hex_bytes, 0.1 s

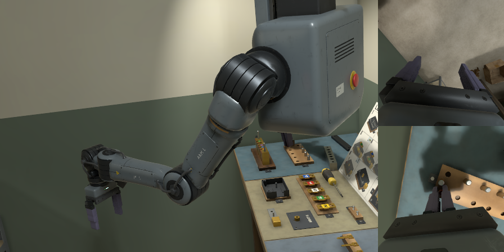R 363 748 1992, 17 98 10, 52 0 -85, 10. L -349 683 1333, 0 100 0, -59 0 -81, 94. Camera 777, -4 29 96, 99 12 0

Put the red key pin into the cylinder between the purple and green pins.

7FE8037B1800800800FEB800800800800800800000
